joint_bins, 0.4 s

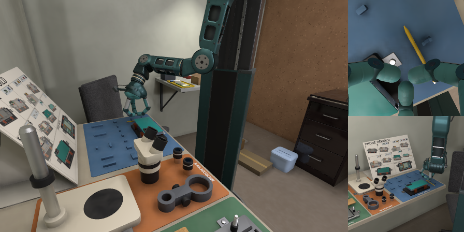R joints 84 1 91 40 -83 97, 188 -320 839, 2 -5 -100, -100 7 -2, 10, tips 0 -16 136, 10 6 135, -11 6 135. Torso joints 800. Base. Camera 769 213 1160, -80 -46 -38, -50 86 2

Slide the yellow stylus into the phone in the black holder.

133 141 94 127 135 116 23 128 128 128 128 128 128 128 128 128 128 128 128 128
